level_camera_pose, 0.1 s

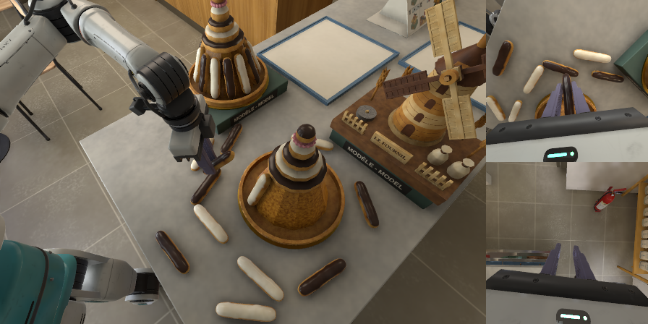R 9 293 -360, 14 97 -21, -84 0 -55, 32. L -102 504 315, 12 99 2, 6 -3 100, 24. Base. Camera 608, -4 84 53, 100 5 0
R502573160514597479416500445032 L474626329512599502506497600024 B500500500

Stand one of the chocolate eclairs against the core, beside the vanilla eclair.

L485623329533594497521496598020
